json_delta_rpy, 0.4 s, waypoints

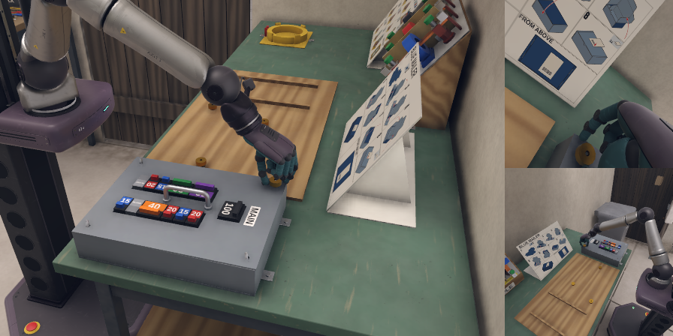R 681 -117 87, 0 0 -100, 100 0 0, 14, tips 6 27 124, 24 68 125, 7 44 69, -10 42 61, -21 41 56. Base. Camera 844 -919 672, -21 80 -56, 96 26 1

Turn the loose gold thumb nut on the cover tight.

{"arm": {"position": {"x": 0.1, "y": -0.3, "z": 0.0}, "grip": 0.00, "thumb": {"thumb_x": 4.5, "thumb_y": 21.0, "thumb_z": -2.5}, "index": {"index_x": -0.8, "index_y": -21.0, "index_z": -5.2}, "middle": {"middle_x": 0.0, "middle_y": 0.4, "middle_z": -0.4}, "little": {"little_x": 0.0, "little_y": 0.1, "little_z": -0.3}}}
